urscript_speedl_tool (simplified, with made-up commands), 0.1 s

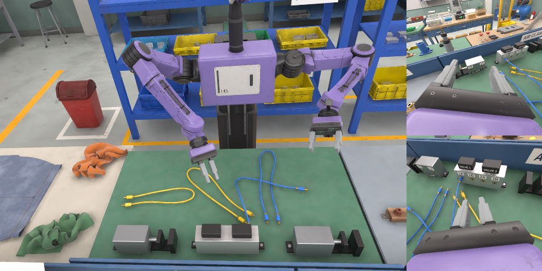R -44 822 728, 29 61 -74, -93 -1 -37, 23. L 350 728 751, -34 25 -91, -86 30 41, 73. Base. Camera 972, -6 64 76, 100 9 0

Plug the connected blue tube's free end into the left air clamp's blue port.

right: speedl(in_tool([-0.070, 0.102, -0.185, 0.24, 0.00, -0.18]), a=5)
right: rq_move(191)
left: speedl(in_tool([-0.033, 0.120, 0.083, 0.52, -0.34, -0.34]), a=5)
left: rq_move(68)
set_base([0.000, 0.000, 0.00])
